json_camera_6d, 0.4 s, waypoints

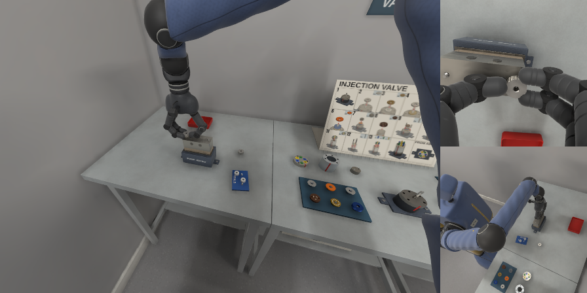R -126 -39 608, 0 76 65, -98 -13 15, 12, tips 0 -18 157, 15 15 158, -15 17 159. Base. Head 3 40. Camera 478, 0 -76 -65
{"arm": {"position": [-0.126, -0.039, 0.608], "rotation": [-0.200, 0.638, -0.744, -0.980, -0.129, 0.153], "gripper": 0.012, "thumb": [0.000, -0.018, 0.157], "index": [0.015, 0.015, 0.158], "middle": [-0.015, 0.017, 0.159]}, "base": [0.000, 0.000, 0.000], "head": [0.053, 0.701]}

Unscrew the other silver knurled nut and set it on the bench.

{"arm": {"position": [-0.126, -0.043, 0.608], "rotation": [0.585, 0.527, -0.617, -0.811, 0.377, -0.447], "gripper": 0.000, "thumb": [0.000, -0.006, 0.150], "index": [0.015, 0.006, 0.155], "middle": [-0.015, 0.005, 0.154]}, "base": [0.000, 0.000, 0.000], "head": [0.055, 0.701]}
